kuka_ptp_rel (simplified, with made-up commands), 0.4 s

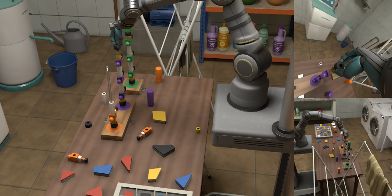R joints 31 22 30 91 -46 49 74, 567 -117 326, 8 6 -100, 61 -79 0, 20, tips 13 23 104, 21 56 105, 5 55 105. Torso joints 588. Base. Camera 158 1237 1069, 18 -79 -58, -98 -19 -4

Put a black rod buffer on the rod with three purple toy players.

PTP_REL {A1 -1.11, A2 1.15, A3 -1.51, A4 2.30, A5 -2.36, A6 -2.70, A7 3.15}
GRIP(5.4)
